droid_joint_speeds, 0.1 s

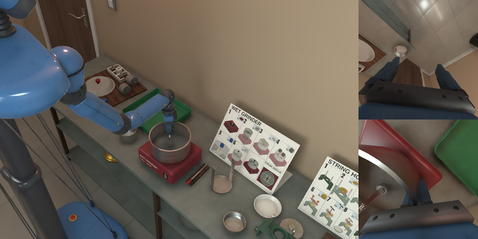R joints 5 25 65 -4 -93 42, 570 -269 920, -6 -6 -100, 73 68 -8, 11. L joints 61 24 105 0 -113 -31, 334 663 1137, 13 24 -96, -50 85 15, 94. Torso joints 832. Base. Camera -480 -1097 2278, 59 42 -69, 59 -81 0

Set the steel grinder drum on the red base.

[0.00, 0.00, 0.00, 0.00, 0.00, 0.00, 1.00, 0.00, 0.00, 0.00, 0.00, 0.00, 0.00, 0.00, 0.000, 0.000, 0.000, 0.00]
